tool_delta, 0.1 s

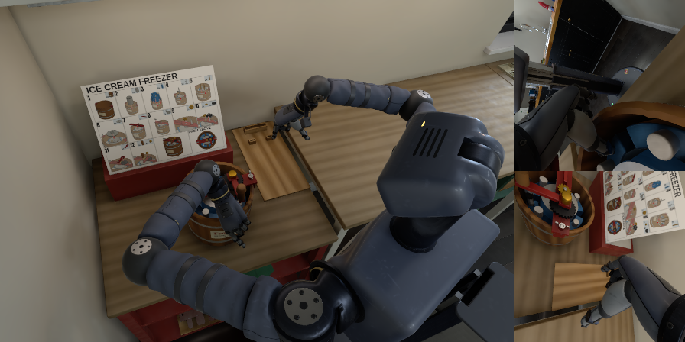R 156 780 771, 29 95 7, -93 27 24, 68, tips 15 -10 124, 15 102 125, 6 44 74, -10 40 66, -21 39 60. L -4 918 501, 35 91 20, -32 -8 94, 66, tips 12 7 123, 15 -104 124, 6 -44 74, -9 -40 66, -21 -39 60. Base. Camera 1063, 5 78 62, 100 -6 0

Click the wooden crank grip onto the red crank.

R499501501500500500501t499501500i500501500m500500500r500500499l500500500 L502501505499500498499t506500500i500501501m500500501r500500500l500500500 B500500500
